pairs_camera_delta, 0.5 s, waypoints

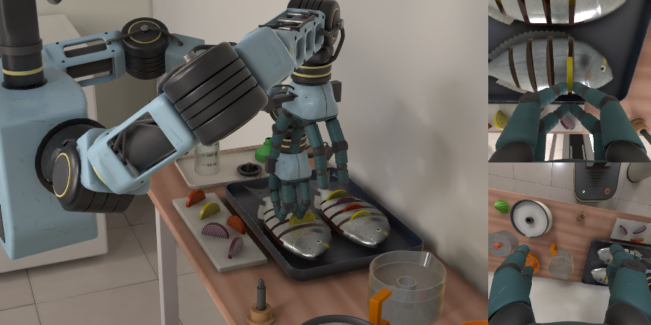R 98 0 1253, 0 91 40, -51 -35 79, 112, tips 19 -66 131, 19 66 131, -19 66 131, -19 -66 131. L 87 95 1579, 0 91 41, 36 38 -85, 2, tips 19 10 131, 19 -9 131, -19 -6 130, -19 6 130. Base. Camera 808, 0 -91 -40

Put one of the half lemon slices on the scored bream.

R: position x=+0 y=+0 z=+0 rotation rx=+0.0 ry=+0.0 rz=-0.1 | L: position x=+3 y=+18 z=+8 rotation rx=+0.0 ry=+0.7 rz=+0.6 grip=-2 thumb thumb_x=+0 thumb_y=-7 thumb_z=-3 index index_x=+0 index_y=+11 index_z=-5 middle middle_x=+0 middle_y=+6 middle_z=-3 ring ring_x=+0 ring_y=-6 ring_z=-3 | base forward=+0 left=+0 turn_left=+0.0
